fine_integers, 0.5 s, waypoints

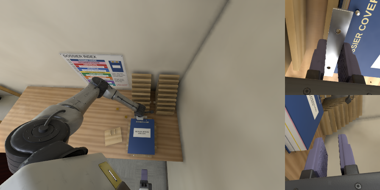R 103 -68 159, 77 63 -9, 7 6 100, 20. L 368 211 102, 0 0 -100, -77 -63 0, 21. Base. Head 42 62. Camera 208 43 951, 35 31 -88, 67 -74 0
10276,-6793,15939,8391,17815,16303,2048,36815,21073,10153,28355,-13449,31,2107,0,0,0,7317,10813

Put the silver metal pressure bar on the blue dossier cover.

10283,-6797,15941,8400,17844,16254,2048,36523,19620,9859,28361,-13467,51,37,-28,-37,0,7311,10814
